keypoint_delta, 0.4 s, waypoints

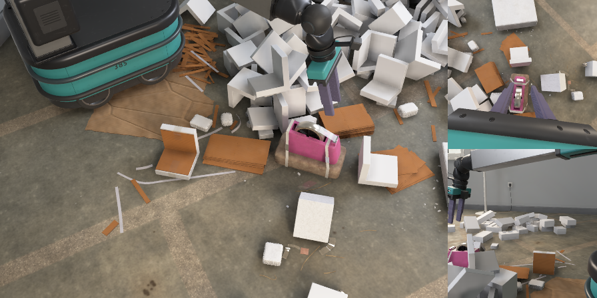R 235 983 939, 23 97 -11, -44 0 -90, 46. Camera 1257, -5 78 63, 100 6 0

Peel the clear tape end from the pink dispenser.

R486607513523492491526492490
